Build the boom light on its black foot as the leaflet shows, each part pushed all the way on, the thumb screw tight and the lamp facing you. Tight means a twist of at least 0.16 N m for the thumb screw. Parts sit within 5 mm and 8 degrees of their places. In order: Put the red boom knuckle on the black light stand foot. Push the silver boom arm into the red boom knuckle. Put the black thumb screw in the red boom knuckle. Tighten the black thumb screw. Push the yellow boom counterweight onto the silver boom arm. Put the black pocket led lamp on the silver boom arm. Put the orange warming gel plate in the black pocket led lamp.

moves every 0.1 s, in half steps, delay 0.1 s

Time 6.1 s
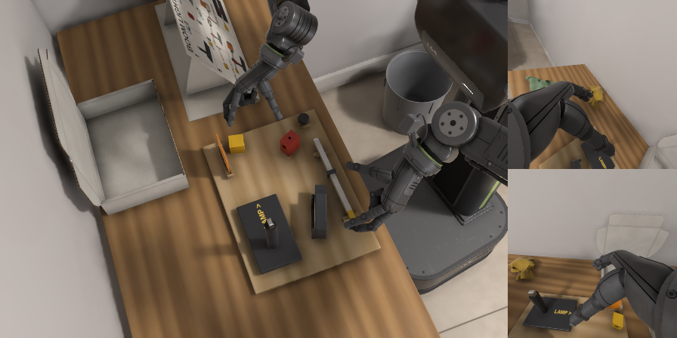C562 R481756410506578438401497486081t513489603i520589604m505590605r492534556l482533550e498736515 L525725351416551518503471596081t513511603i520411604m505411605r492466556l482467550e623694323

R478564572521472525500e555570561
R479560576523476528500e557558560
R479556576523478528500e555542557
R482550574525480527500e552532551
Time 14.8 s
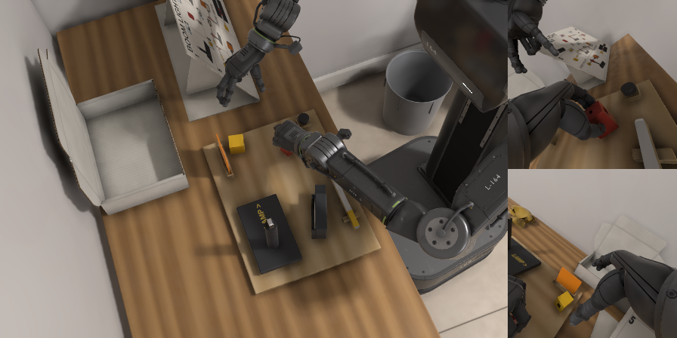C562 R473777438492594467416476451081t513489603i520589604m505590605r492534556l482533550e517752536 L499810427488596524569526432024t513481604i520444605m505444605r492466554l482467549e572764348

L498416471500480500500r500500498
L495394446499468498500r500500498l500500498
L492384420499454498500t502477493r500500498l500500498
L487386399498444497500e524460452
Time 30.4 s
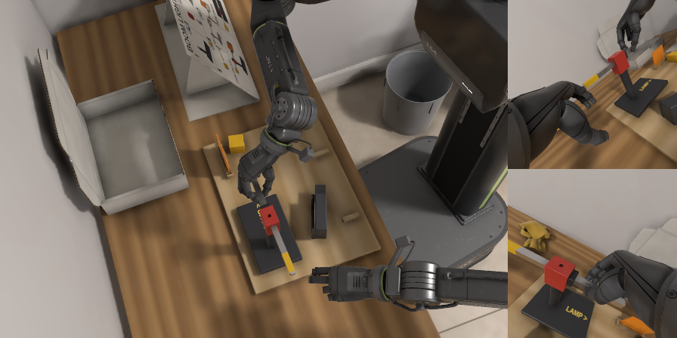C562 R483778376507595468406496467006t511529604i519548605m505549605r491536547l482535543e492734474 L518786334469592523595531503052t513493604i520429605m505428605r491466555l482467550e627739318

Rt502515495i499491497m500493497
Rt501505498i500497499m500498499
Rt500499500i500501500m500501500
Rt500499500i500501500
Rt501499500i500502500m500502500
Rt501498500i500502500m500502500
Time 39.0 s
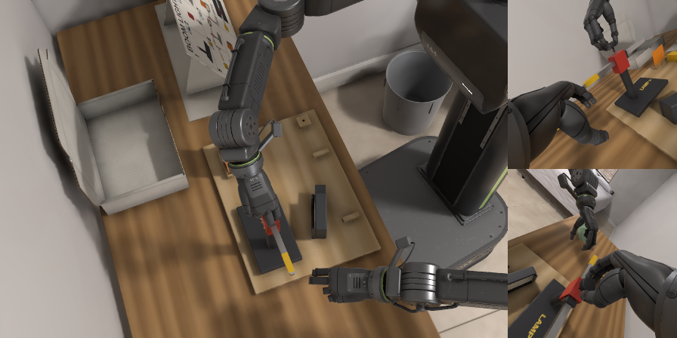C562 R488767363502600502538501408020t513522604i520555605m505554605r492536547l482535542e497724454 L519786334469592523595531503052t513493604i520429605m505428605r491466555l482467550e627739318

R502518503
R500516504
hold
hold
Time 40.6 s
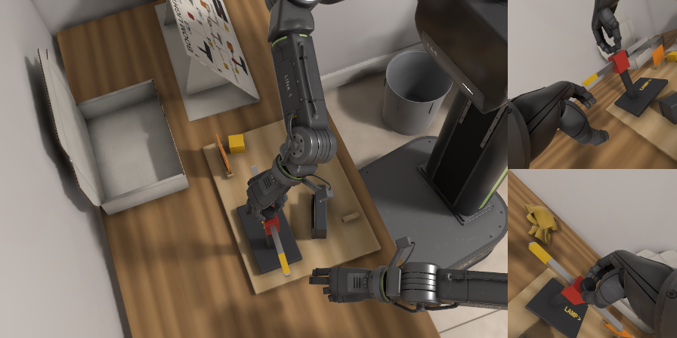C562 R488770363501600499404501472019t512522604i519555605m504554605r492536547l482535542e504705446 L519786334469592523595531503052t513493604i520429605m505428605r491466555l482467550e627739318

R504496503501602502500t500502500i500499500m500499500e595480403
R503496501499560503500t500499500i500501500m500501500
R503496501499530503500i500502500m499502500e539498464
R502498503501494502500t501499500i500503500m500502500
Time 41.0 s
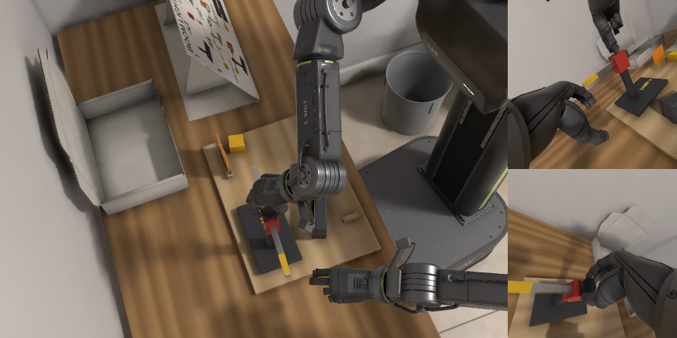C562 R488770363500600499404500527023t510520604i519556605m504555605r492536547l482535542e518702431 L519786334469592523595531503052t513493604i520429605m505428605r491466555l482467550e627739318

R503500505502440499500t502499500i500503500m500503500e455498546
R503500505502390499500t502497500i500504500m500504500e411508591
R502498503499356498500
R502496503497342499500t500499500m500502500r500498502l500499501
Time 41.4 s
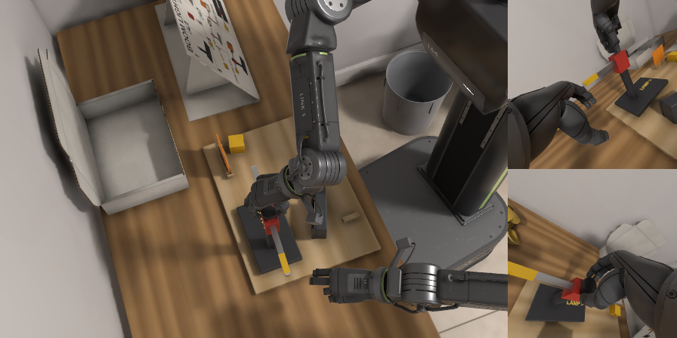C562 R488770363500600501400500495029t512517604i519560605m504559605r492536547l482535542e514701435 L519786334469592523595531503052t513493604i520429605m505428605r491466555l482467550e627739318

R505494504497336499500m501501500r500498505l500498504
R506494503496338500500t500501500m501501500r500499504l500499503
R504494503496344500500r500500503l501499505
R499496503494352501500i501500500r500500502
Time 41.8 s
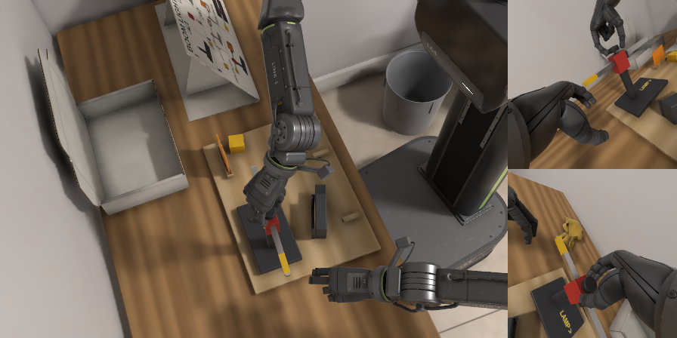C562 R489770363501600502440502420031t512517604i519561605m505561605r492534551l482534546e501704453 L519786334469592523595531503052t513493604i520429605m505428605r491466555l482467550e627739318

R495496503494356501500l501499503
R495496503495358498500t500502500i500498500m500498500r500500504l500500502
R495498503496352497500t500505500i500495500m500495500r500500503
R498498501496348497500i500495500m500495500
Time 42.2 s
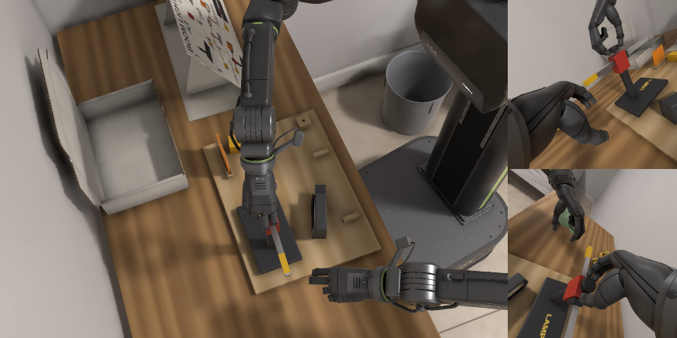C562 R488770364499600502514503401029t512518604i520560605m505560605r492534554l482533550e495717459 L518786334469592523595531503052t513493604i520429605m505428605r491466555l482467550e627739318

R504500503495378496500t500501500i500499500m500499500
R508500502495424496500t501507498i499496499m500498499r500500499l500500499
Rt502517495i499492498m500493497r500500497l500500498
R504498507497488499500t503524491i499487496m500489495l501500498
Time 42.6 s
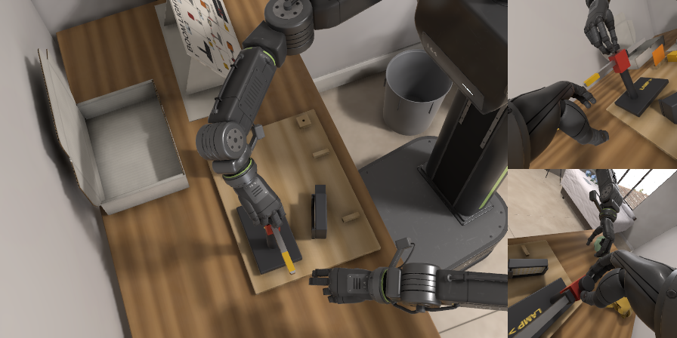C562 R488770363500600500569500427022t513522604i520558605m505556605r492534555l482533549e501727446 L519786333469592523595531503052t513493604i520429605m505428605r491466555l482467550e627739318

Rm500491496r500500498l501500498
Rt501518494m500493497r500500498l501500498
Rt501515496i498489497m500494498r500500498l500500498
Rt501513496m499495498r500500498l500500498
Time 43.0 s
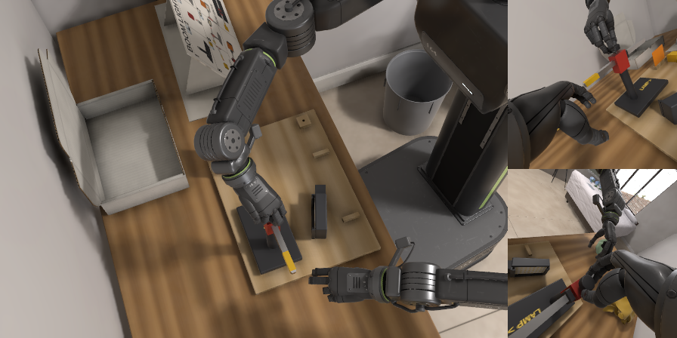C562 R488770363500600499571499429019t512524604i521557605m505554604r492534552l483533547e502727445 L518786334469592523595531503052t513493604i520429605m505428605r491466555l482467550e627739318

Rt501512497i498491498m499496499r500500498l500500498
Rt502511497i499492498m500497499r500500498
R504498503t502510497r500500498l500501498
Rt502509498i499493498r499501498
hold
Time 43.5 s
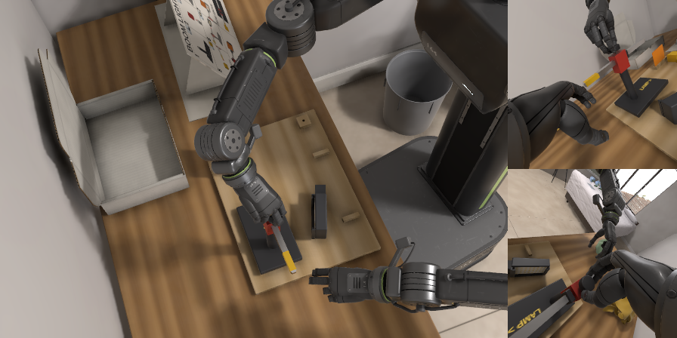C562 R488770363500600499571500429020t512523604i520557605m505554604r492534549l482534544e502727445 L519786334469592523595531503052t513493604i520429605m505428605r491466555l482467550e627739318

Rt502511497l500501499
Ri499493498r500501499
Rt502512497
Rt502513497i499492498m500496499r500501499
R503498505500518500500e487490519
R503498505502562499500r500501500
R502498508502606499500t502512497
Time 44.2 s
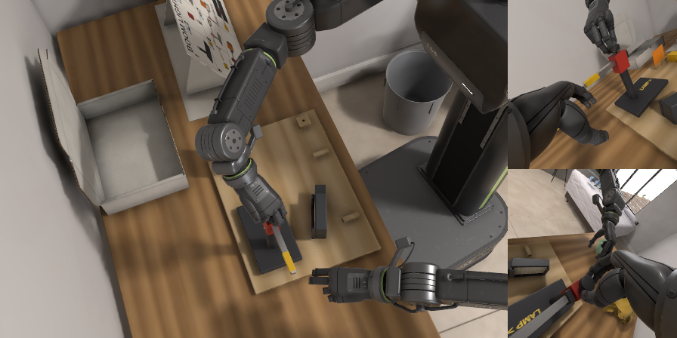C562 R488770363500600500570500428020t512523604i520557605m505554604r492536547l482535543e502727445 L519786334469592523595531503052t513493604i520429605m505428605r491466555l482467550e627739318

R505498509500634500500t503513496
R507498508497642499500
R507498505495642498500e504394528
R508498502495640498500
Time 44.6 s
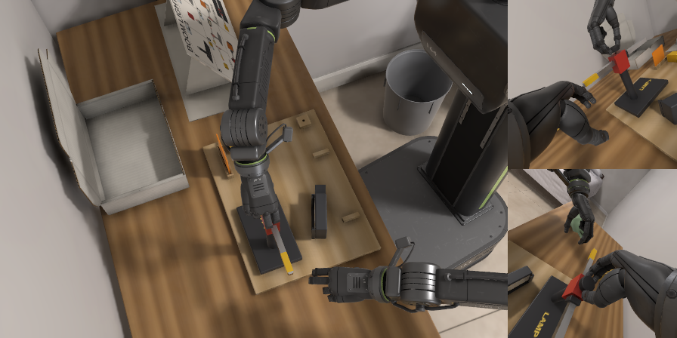C562 R488770364499600503514503401020t511524604i520557605m505554605r492536547l482535543e496719458 L518786334469592523595531503052t513493604i520429605m505428605r491466555l482467550e627739318

R506498503496644500500
R504498503497650502500
R501498502497656504500e559458409
R498498501497658504500
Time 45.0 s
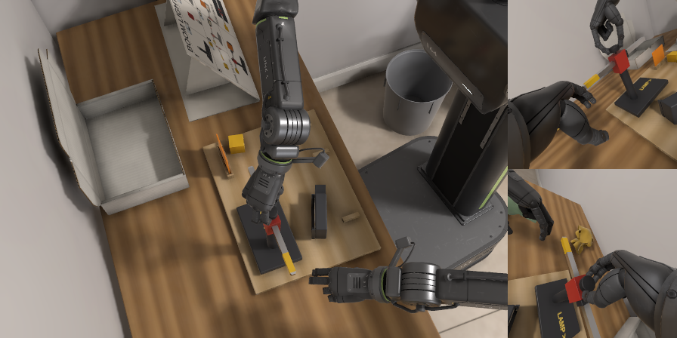C562 R489770364502600502440502420020t511524604i520557605m505555605r492536547l482535543e500704455 L519786334469592523595531503052t513493604i520429605m505428605r491466555l482467550e627739318

R498498501500660504500t505513497i499491498m499495498e565522388
R502500503502658503500t504511497i499492498e593514375
R504498503502628503500t502505499i499497499m500498499e598502388
R504496503500584504500t500501500i500501500m501501501e583488419
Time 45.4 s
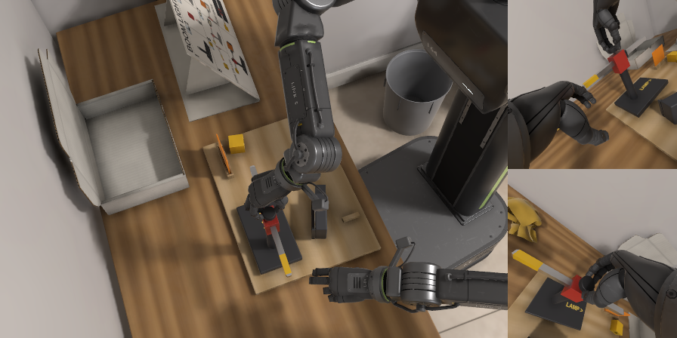C562 R488770364502600500400502493019t511523604i520557605m505554604r492536547l482535543e510703439 L519786334469592523595531503052t513493604i520429605m505428605r491466555l482467550e627739318

R503496501500508504500t500499500i500502500m501502501e521490484
R501498502499434503500t500499500i500502500m500502500e451502552
R501498502500378500500t501498500i500503500m500503500e409512599
R502496503497350499500t500497500i500503500m500504500
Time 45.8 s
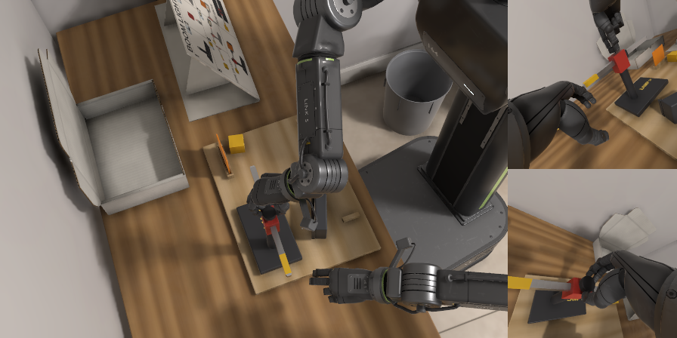C562 R489770364500600501401500514023t511521604i520559605m505556605r492536547l482535543e516701433 L519786333469592524595531503052t513493604i520429605m505428605r491466555l482467550e627739318

R504494503497340499500t500498500i500502500
R506494503497338499500t501498500m500502500r500500501l500500501
R505494504496342500500r500500503l501498502
R500494504496348500500i500499500m500501500l500498504
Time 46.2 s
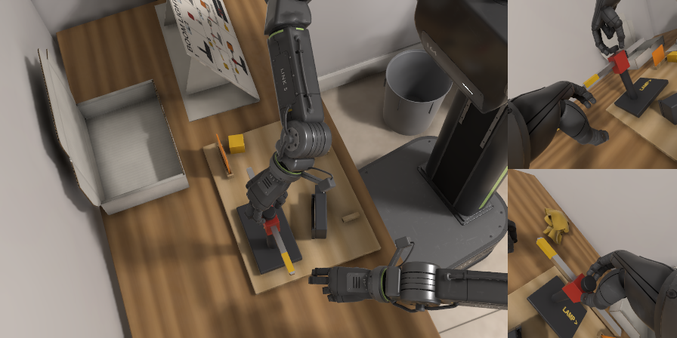C562 R489770364501600502423502437029t511519604i520562605m505560605r492536547l482535543e502703451 L518786334469592523595531503052t513493604i520429605m505428605r491466555l482467550e627739318

R497496502494354501500r500500502
R494496501493356499500r500500502l500500502
R497496502495356498500t501503500i500497500m500496500r500498506l500500504
R497498504495348496500t501504500i500495500r500498505
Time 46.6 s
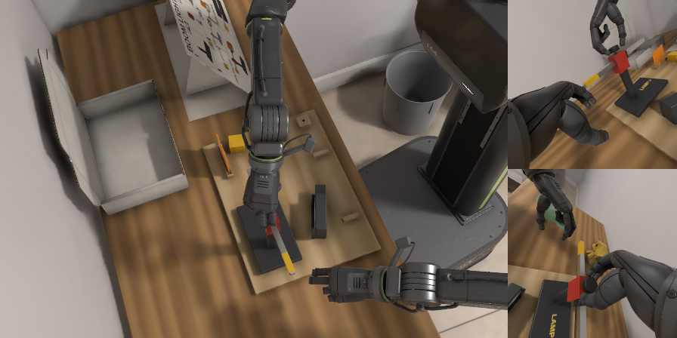C562 R489770364499600503493503400030t512518604i520561605m505561605r492536551l482533547e496715460 L519786334469592523595531503052t513493604i520429605m505428605r491466555l482467550e627739318

R502498503495356496500m500496500
R506500503495396496500t500501500i499500500m500500499
R508500502495442496500t501509498i499496499m500496499r500500499l501500499
Rt501519494i499491497m500492497r500500497l501500498
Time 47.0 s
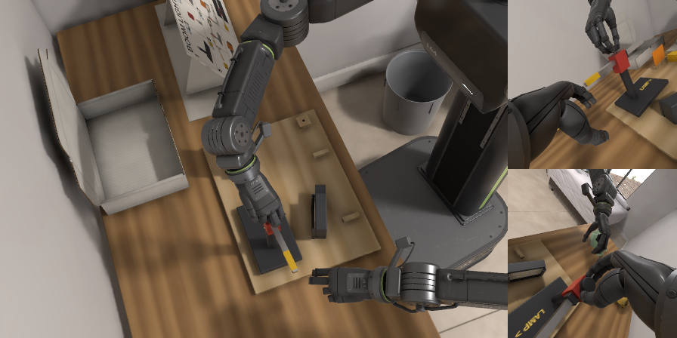C562 R488769364500600501563501422024t513521604i520558605m505557605r492534555l482533550e500726448 L519786334469592523595531503052t513493604i520429605m505428605r491466555l482467550e627739318

R503498505t502525491i499488496m499488496
Rl501500498
Rt502524491i498489497m500488495r500500498l501500498
R502498503501514502500m500487495r500500498e492492511
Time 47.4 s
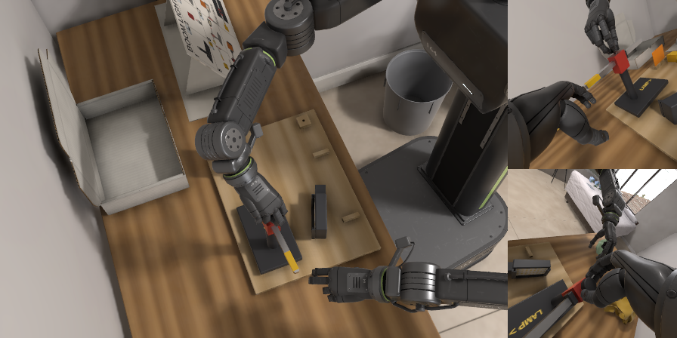C562 R489770364501600500570499429019t513524604i520555604m504557605r492534553l483533548e502727445 L518786334469592523595531503052t513493604i520429605m505428605r491466555l482467550e627739318

R501498502501558502500t501522492m500488496r500500498l500500498
R498500501499602503500t501521492i499491497m500489496r500500498l500500498e458462585
R499500503498632501500t501519494i499492498m500490497r500500498
R502500503496642500500t501517495m500491497r500500498l500501498
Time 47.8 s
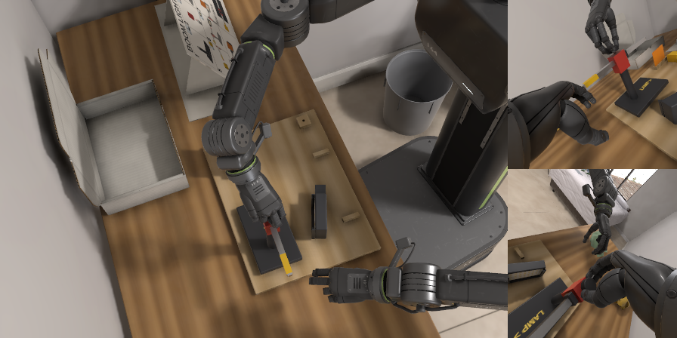C562 R488769363499600502552502415019t513524604i520555605m505556605r492534550l483533545e498725452 L519786334469592523595531503052t513493604i520429605m505428605r491466555l482467550e627739318

R505500504495642498500t501516495i499493498r500501498
R504500503495638498500t500514496i499494498m500492497
R504500503496642500500t501513496l500501499
R501500502496648500500i499495499m500493498r499501499e550432433
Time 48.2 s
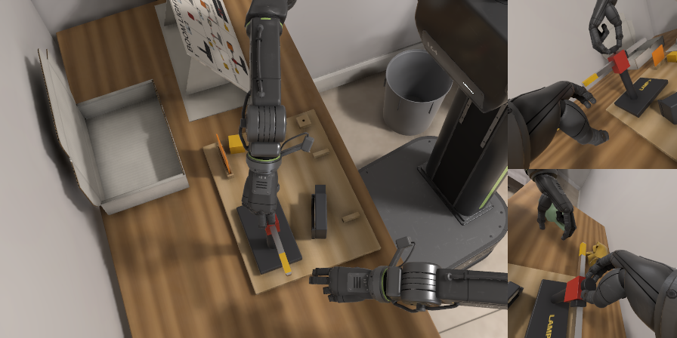C562 R489770363499600502478502403020t512523604i520555605m505557605r492535548l482534544e497710459 L519786334469592523595531503052t513493604i520429605m505428605r491466555l482467550e627739318

R498500501497656502500t502515496m499492498
R498498501497660504500t502517495i499493499m499490497
R498498501497660504500t502518495i498492498r500501499e563524391
R500502504500660504500t502516495i499493498m500492497e591516376
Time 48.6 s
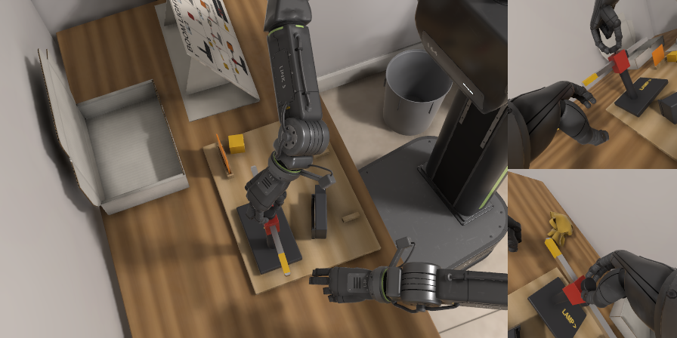C562 R489770363501600501414501450020t512523604i520555605m505557605r491535547l482535543e504701448 L519786334469592523595531503052t513493604i520429605m505428605r491466555l482467550e627739318

R501502506501632502500t501508498i500498499m500497499e599502387
R503500505501590502500t500501500i500501500m500501500r500499500e589490413
R505500504501516502500t499500500i500502500m500502500e528490477
R503500505500440500500t500499500i500503500m500502500e455500546
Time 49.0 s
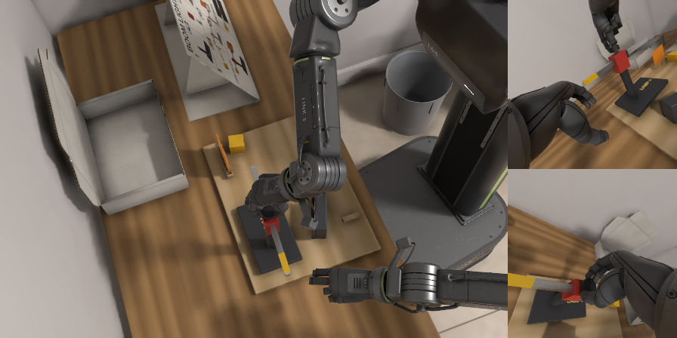C562 R488770363500600500402500522021t512522604i520555605m505557605r492536547l482535543e518702431 L519786333469592523595531503052t513493604i520429605m505428605r491466555l482467550e627739318

R503500505500382500500t500498500i500503500m500502500e406514598
R502496503499352498500t500498499i500503500m500503500
R504494503497340499500t500498499m500502500
R505494502497336499500e429524611
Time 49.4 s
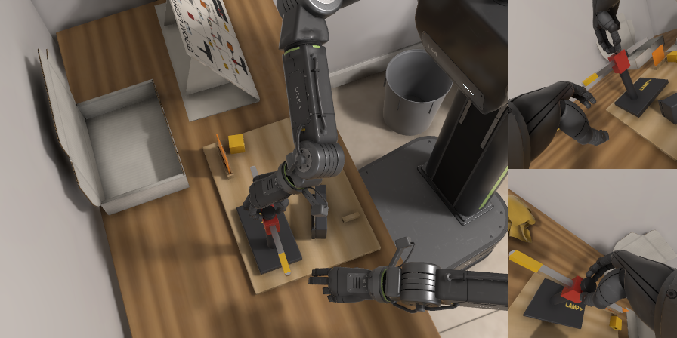C562 R488770363500600501402500478027t512519604i520558605m505560605r492535547l482535543e508702441 L518786334469592523595531503052t513493604i520429605m505428605r491466555l482467550e627739318

R506494503497340499500t500499500i500501500r500500501l500500501
R502496503497346499500r500500503l500500502
R499494503496354500500t500500501r500499503l500499502
R495494503495356498500l501498503
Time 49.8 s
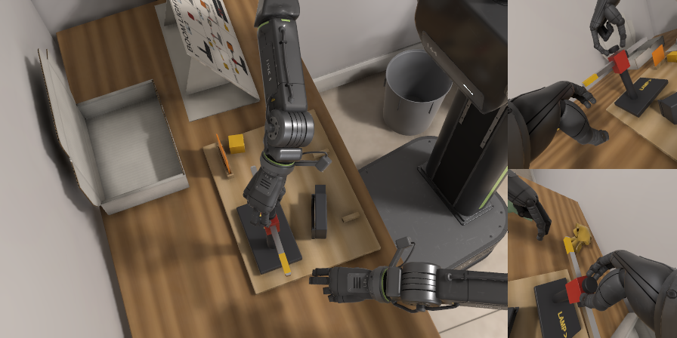C562 R489770364500600503454503411030t512518604i520560605m505561605r492535548l482535544e498707457 L519786334469592523595531503052t513493604i520429605m505428605r491466555l482467550e627739318

R497496502495356498500t501502501i500498501m500498501r500499506l501498506
R497498502496350497500t501505500i500496500m500496500
R501498502495354496500t500505500i500495500m500495500l500500503
R505498502494392494500t500504499i499498499m500498499
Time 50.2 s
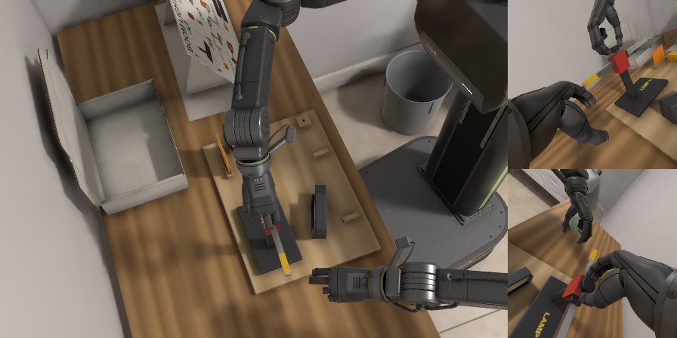C562 R488770364498600503530503405026t513520605i520559605m505559605r492533554l482532549e496722456 L518786334469592523595531503052t513493604i520429605m505428605r491466555l482467550e627739318

R507498505495438496500t501512496i499494498m500495498r500501499l500501499
R506498506t502522493i498489497m500491497r500500497l501500498
Rt502525491i498487497m500489496l501500498
Rr500500498l501500498
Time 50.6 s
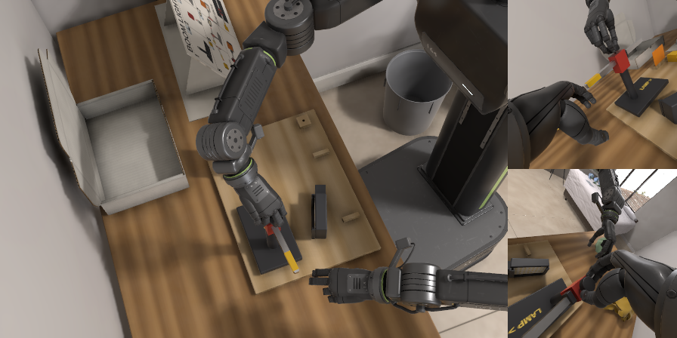C562 R488770363499600500570500428020t513523604i520557605m505556604r492534554l482533549e502727445 L519786334469592523595531503052t513493604i520429605m505428605r491466555l482467550e627739318

Rt502521492m499490496r500500498l500500498
R502500503500510500500t501517495i499490497m499492497r500500498l500500498e496496505
R502500503500552500500t501513497i500493498m500494498r500500498l500500498e473486550 Le496502500
R502500503500598500500t500511497m500495498r500500498l500500498
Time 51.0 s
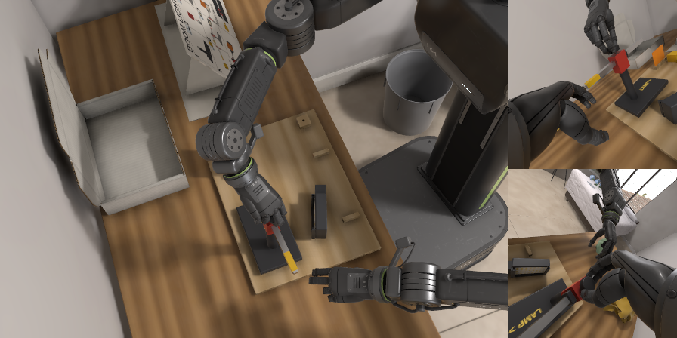C562 R488769363499600500570501428020t513524604i519557605m505555605r492534551l483533547e502727445 L519786334469592523595531503052t513493604i520429605m505428605r491466555l482467550e627739318

R503500505499628498500t501510498i499495499m500496499r500500498
R506500506496640497500t502511497r500501498l500501498e476418568
R506500503496642497500t503512497
R506500503495640498500i499494498m500495498r500501499
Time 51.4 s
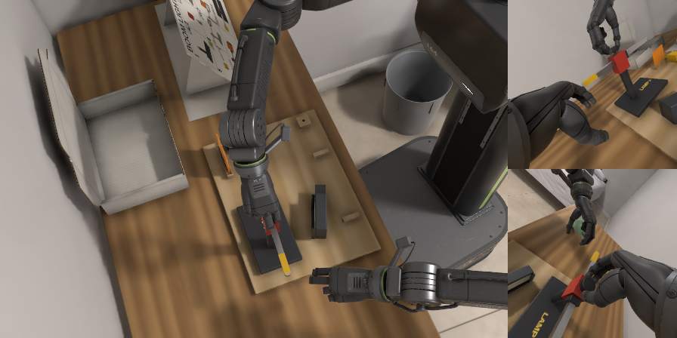C562 R488770363499600502518503402021t511523604i520556605m505556605r492534549l482533544e496720458 L519786334469592523595531503052t513493604i520429605m505428605r491466555l482467550e627739318

R505502502496642500500r500501499l500501499
R504500503497648502500
R501500502497654502500t504514496i499493499m500494498e548472418
R500500500497658504500t505516495i499491498m500492497r499501499
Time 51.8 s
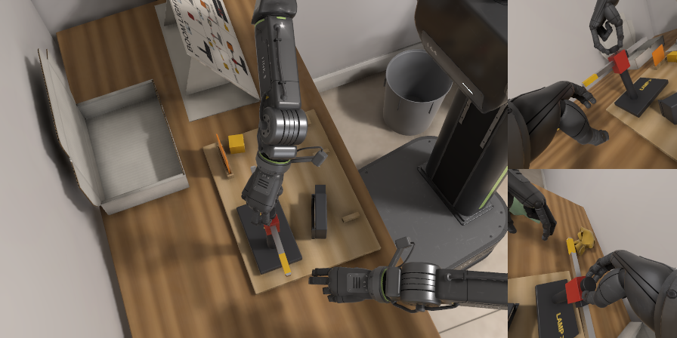C562 R489770364501600502444502417020t510523604i520556605m505556604r492535548l482535543e500704455 L518786334469592523595531503052t513493604i520429605m505428605r491466555l482467550e627739318

R500500500498660505500t505518494m500491497
R501502502502660503500t505517495e593510372
R502502503502636503500t502508498i499496499m500496499e604496380
R504498503502596503500t499500500i500501500m500501500r501500500e593488409
